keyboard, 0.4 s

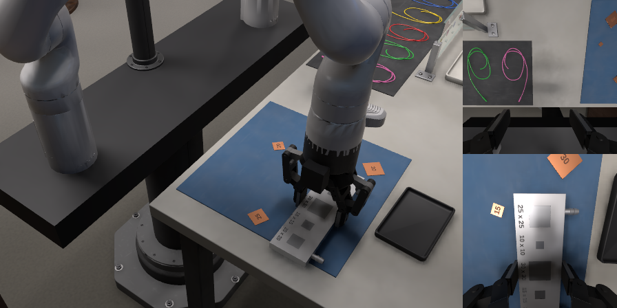R 136 583 506, 0 100 0, 82 0 -57, 60. L 202 459 869, 0 100 0, -58 0 -82, 85. Camera 604, 0 69 73, 100 0 0

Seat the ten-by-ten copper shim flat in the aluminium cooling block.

R> f2 z15
